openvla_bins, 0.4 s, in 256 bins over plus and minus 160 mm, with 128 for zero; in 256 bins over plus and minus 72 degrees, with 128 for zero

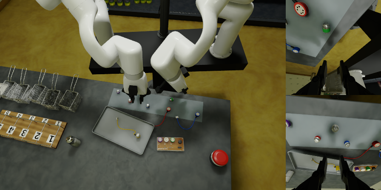R -28 15 799, 5 66 75, 99 9 -15, 31. L 187 -46 813, 47 28 84, -34 -82 47, 32. Camera 801, -8 -47 -88

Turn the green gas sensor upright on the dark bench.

158 55 150 112 125 124 88 85 164 135 128 128 128 91
